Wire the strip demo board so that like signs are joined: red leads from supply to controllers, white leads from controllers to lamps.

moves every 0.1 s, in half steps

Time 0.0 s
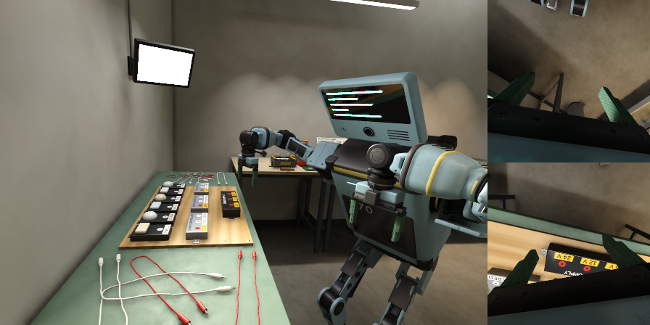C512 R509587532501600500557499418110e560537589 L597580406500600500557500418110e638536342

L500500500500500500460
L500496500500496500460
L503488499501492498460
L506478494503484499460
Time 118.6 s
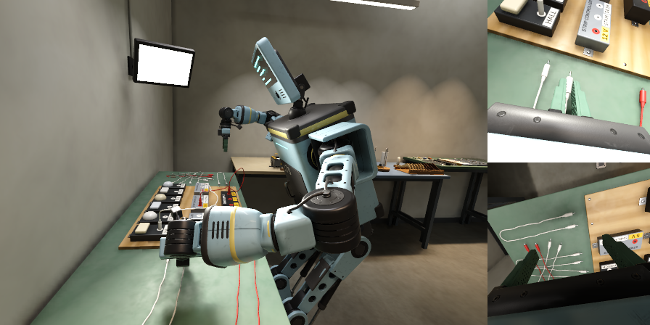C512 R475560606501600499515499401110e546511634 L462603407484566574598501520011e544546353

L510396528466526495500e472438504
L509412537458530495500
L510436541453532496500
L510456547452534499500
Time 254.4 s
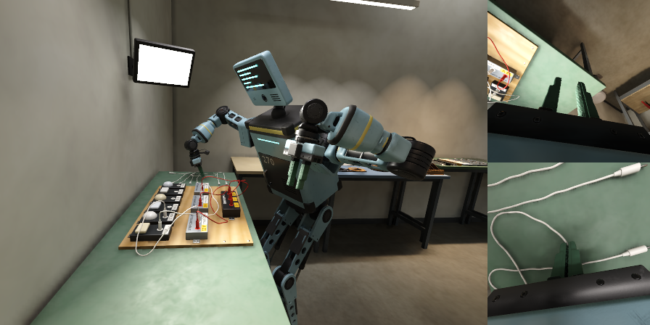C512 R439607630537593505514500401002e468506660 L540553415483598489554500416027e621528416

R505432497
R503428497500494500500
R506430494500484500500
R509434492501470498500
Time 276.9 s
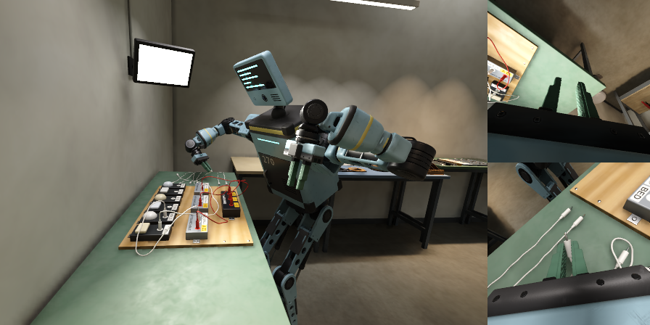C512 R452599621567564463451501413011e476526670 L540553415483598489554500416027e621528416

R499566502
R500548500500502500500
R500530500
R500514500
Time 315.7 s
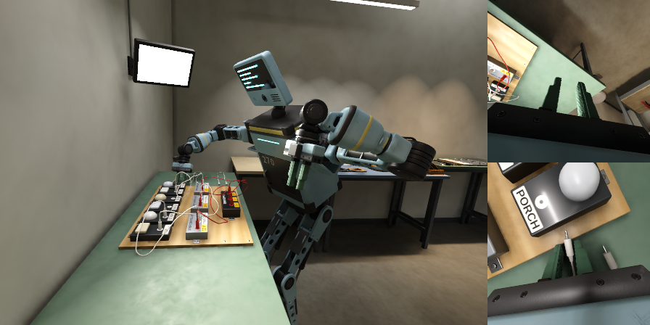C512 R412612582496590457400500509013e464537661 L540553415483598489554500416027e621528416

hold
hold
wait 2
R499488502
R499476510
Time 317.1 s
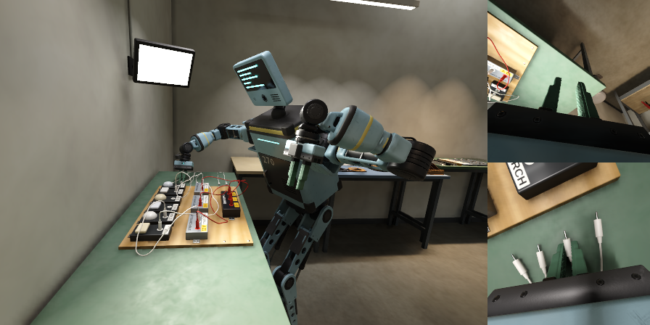C512 R411612598499590456400500504011e470535666 L540553415483598489554500416027e621528416

hold
hold
R500500500500500500516
hold
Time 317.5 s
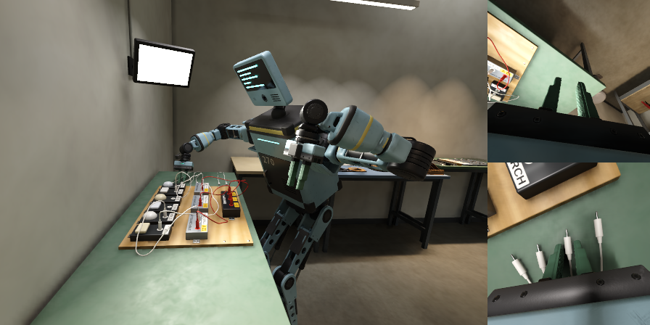C512 R411612598498590456400500504019e470535666 L540553415483598489554500416027e621528416

hold
hold
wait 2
R501500498494502500500
R501498496487504500500
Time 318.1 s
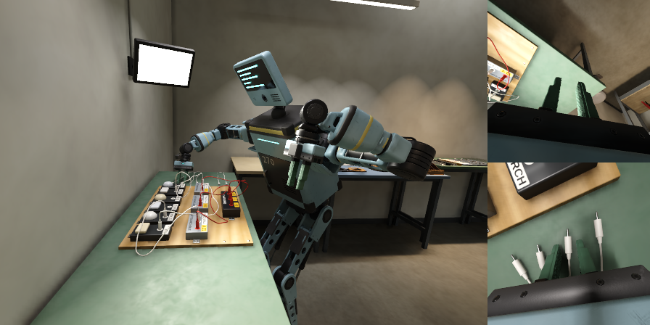C512 R411612598498589455400500504027e470535666 L540553415483598489554500416027e621528416

R501496496480506502500
R502494494473508504500
R500494494470510503500
R499492496470510503500
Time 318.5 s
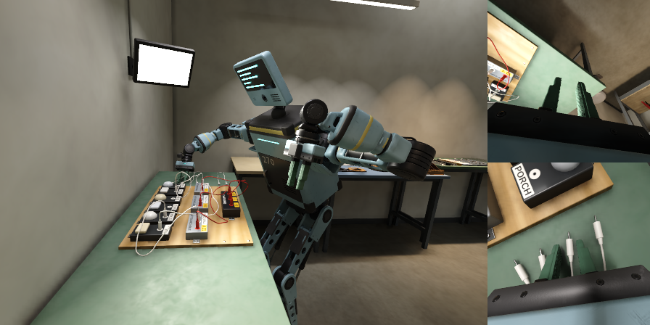C512 R411612597494581442400500509027e473534668 L540553415483598489554500416027e621528416

R497492495470510503500
R499492496472508504500
R499498497480506504500
R501508498486506504500
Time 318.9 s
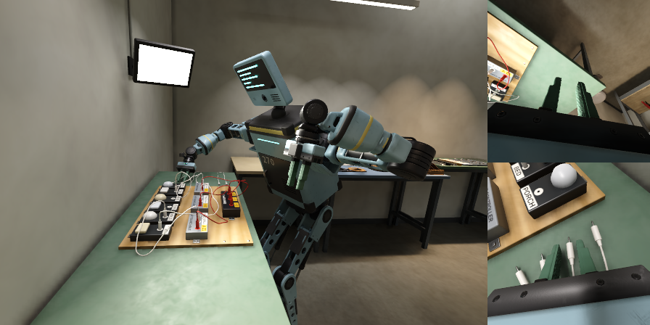C512 R411610596487566426401500517027e475534670 L540553415483598489554500416027e621528416

R501514498
R500514500
hold
hold
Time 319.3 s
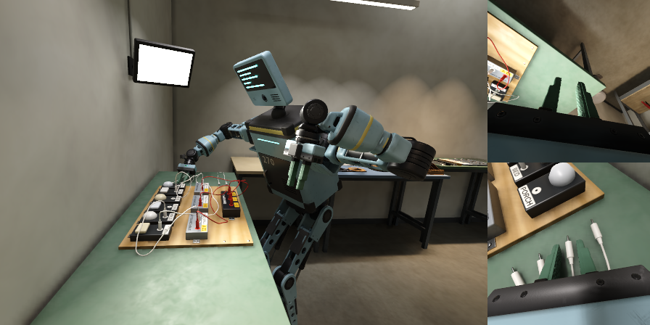C512 R411612596486564424402500518027e475535670 L540553415483598489554500416027e621528416

R500504500500500500473
hold
hold
hold
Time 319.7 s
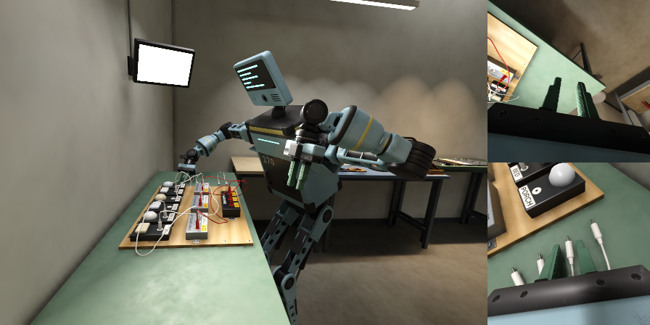C512 R411612596486563424402500518027e475535669 L540553415483598489554500416027e621528416

hold
hold
R496504501502500501500
hold
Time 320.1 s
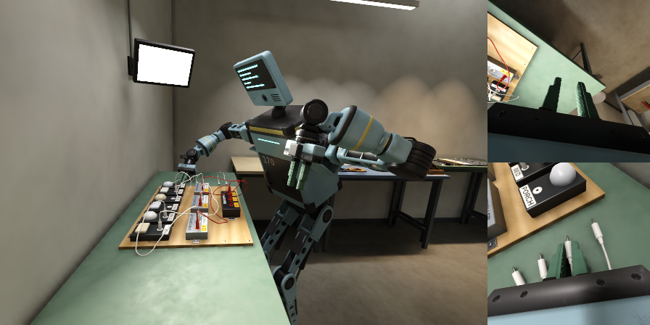C512 R411612596486564424402500518011e475535669 L540553415483598489554500416027e621528416

hold
hold
R498492499
R498476499
R502448494504498501500
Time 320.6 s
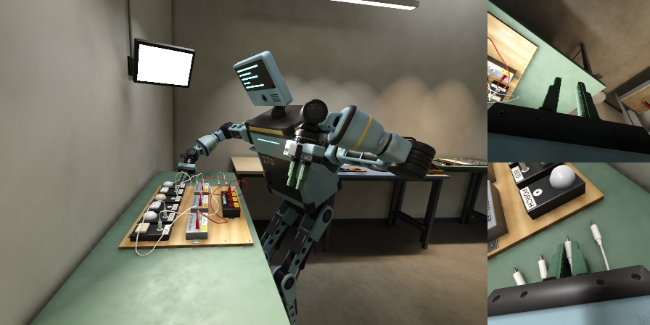C512 R411610596486564424402500518011e476534670 L540553415483598489554500416027e621528416

R506426489507496498500
R508410475518490495500
R510406461531482495500
R514418444541478496500
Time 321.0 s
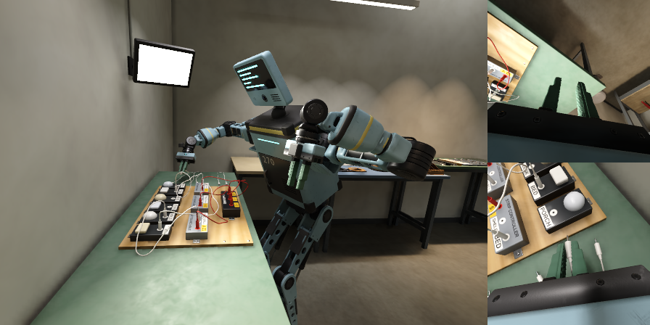C512 R412595592491571430401500512011e477531671 L540553416483598489554500416027e621528416

R517434428549476497500
R517450413552476500500e404516427
R515462406554474502500e391506400
R515472400553472504500e392500379
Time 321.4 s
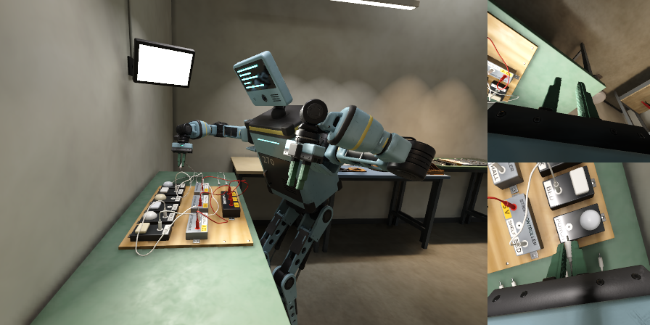C512 R416580573503593464400499491011e459534656 L540553416483598489554500416027e621528416

R518484399554472507500e398494358
R518490397553474511500e414486349
R517494394553472513500
R515496394550472516500
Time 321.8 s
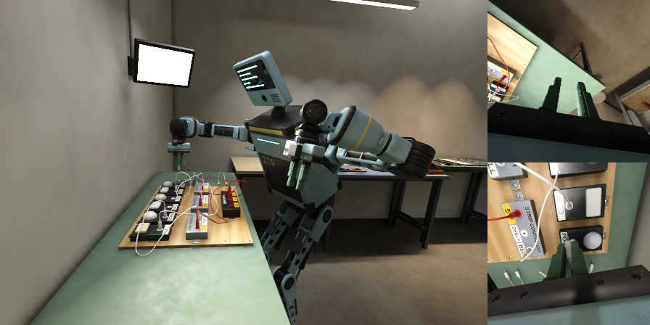C512 R419578551499600503404500471011e440531624 L540553415483598489554500416027e621528416

R516500392549472518500e472456323
R514508395548472522500e497432327
R511512399547470523500e519434323
R508526408543472524500e536454335
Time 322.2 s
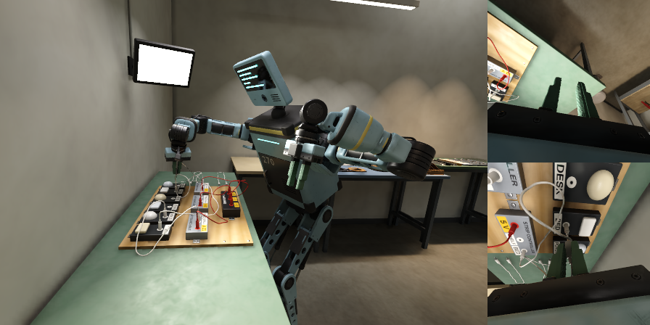C512 R422578532483593533411500454011e438520586 L540553415483598489554500416027e621528416

R506540422538474525500e543488358
R504552442527480519500
R503564463515488511500
R502554482504496506500
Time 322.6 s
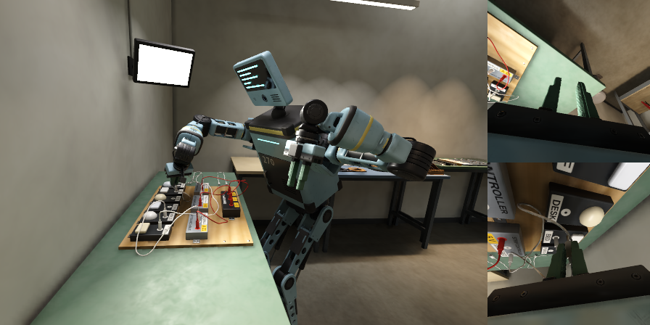C512 R422587517462577551420500440011e446522562 L540553415483598489554500416027e621528416

R502540494
R501522498500500500500
R500508500
hold
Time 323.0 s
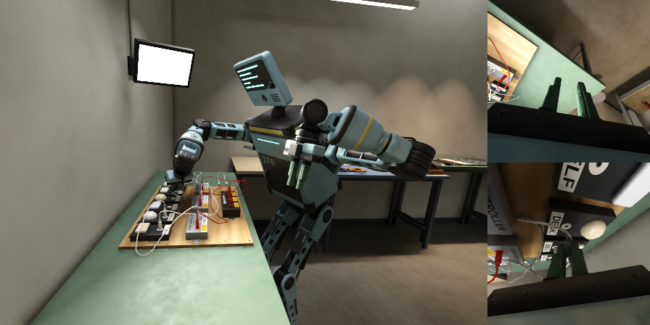C512 R422594516460576552421500439011e446526560 L540553415483598489554500416027e621528416

hold
hold
R501504498
R499508497
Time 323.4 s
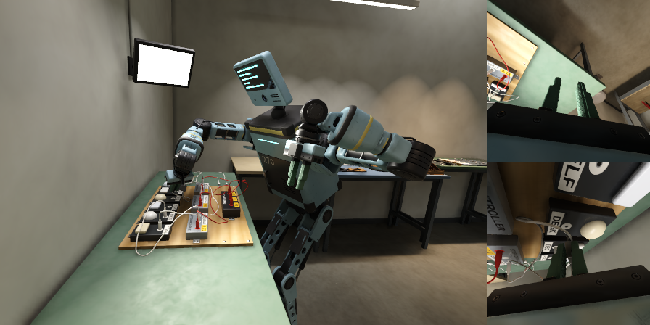C512 R422595515461576551421500439011e446526560 L540553415483598489554500416027e621528416

R499512497
R501512498
R501512498
R500510500
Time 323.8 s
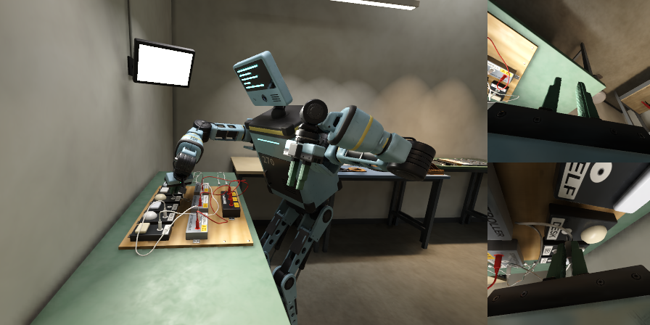C512 R422597515461576551421500439011e446528559 L540553415483598489554500416027e621528416

R500512500
R500514500
R500514500
R500510500
